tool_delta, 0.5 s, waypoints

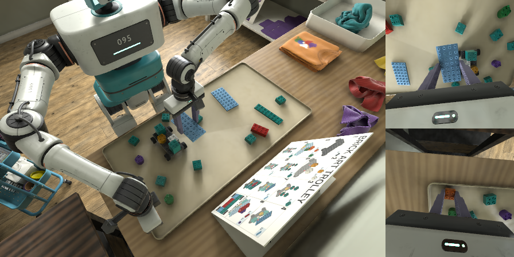R -162 736 136, -1 100 0, -56 0 83, 30. L -47 649 437, 1 100 0, -75 0 -66, 63. Base. Camera 761, -4 84 54, 100 5 0

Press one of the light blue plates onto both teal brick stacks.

R500500501500500500470 L467524502499499506490
